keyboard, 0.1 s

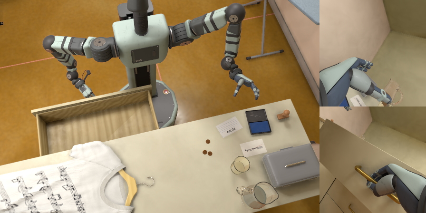R -374 1696 769, 56 77 -32, 34 -56 -75, 0, tips 14 38 101, 17 49 106, 4 37 101, -11 40 102. L 417 1279 600, -17 2 -99, -97 18 17, 81, tips 13 10 103, 18 -89 104, 3 -89 105, -11 -90 102. Camera 2513, 1 92 39, 100 -1 0

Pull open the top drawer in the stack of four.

R> thumb 0 -1 0 middle 0 1 0 L> a10 f5 s8 i1 e2 l4 ring 0 2 0
